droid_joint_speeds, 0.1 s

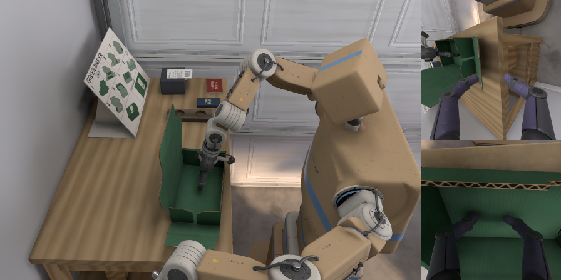R joints 122 -8 -120 81 -60 20 91, 459 -43 839, 21 0 -98, 1 100 0, 45, tips 0 -31 146, 0 31 147. L joints 121 49 -120 69 -66 58 31, 460 316 922, 0 -67 -74, -1 74 -67, 45, tips 0 31 146, 0 -31 147. Torso joints 367. Base. Camera 352 833 1825, 6 -74 -67, -100 -9 1

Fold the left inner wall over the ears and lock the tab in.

[0.00, -0.01, 0.00, -0.01, 0.00, 0.00, 0.00, 0.44, 0.000, 0.000, 0.000, 0.000, 0.000, 0.000, -0.41, 0.09, 0.14, 0.05, 0.27, -0.23, 0.01, 0.64, 0.000, 0.000, 0.000, 0.000, 0.000, 0.000, 0.000, 0.000, 0.000, 0.00]
